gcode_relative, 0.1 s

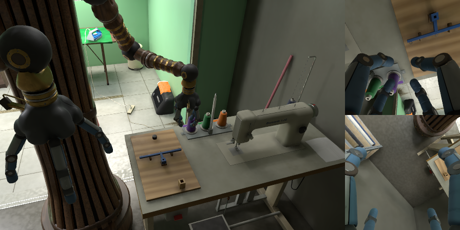R 679 -2 553, 0 0 -100, 0 100 0, 195, tips 0 -110 179, 109 0 179, 0 109 179, -109 0 179. L 276 587 202, 0 0 -100, 31 -95 0, 58, tips 0 39 179, 40 0 179, 0 -39 178, -39 -1 179. Base. Camera 1165 37 1010, -71 37 -60, 45 89 3

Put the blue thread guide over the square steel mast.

T2 G91 G1 X0.6 Y-19.1 Z-13.2 A-0.1 B0.0 C3.1 S58.4
